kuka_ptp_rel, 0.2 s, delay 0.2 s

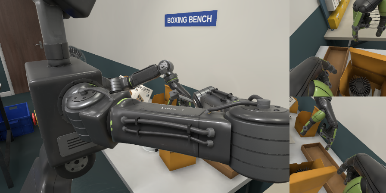R joints 105 65 -113 125 68 -34 43, 445 -153 232, 5 24 -97, 84 51 17, 39, tips 15 10 124, 15 84 126, 6 44 74, -10 41 66, -22 39 60. L joints 61 20 -48 85 76 -85 4, 496 8 219, -33 -12 -94, -58 80 11, 58, tips 16 3 125, 15 -96 126, 7 -43 74, -10 -40 66, -22 -39 60. Torso joints 451. Base. Camera -61 -613 613, 48 80 -36, 85 -53 -3

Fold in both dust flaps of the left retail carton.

R: GRIP(38.6)
L: PTP_REL {A1 -4.50, A2 0.75, A3 0.97, A4 4.84, A5 -6.97, A6 4.01, A7 15.38}
L: GRIP(57.5)
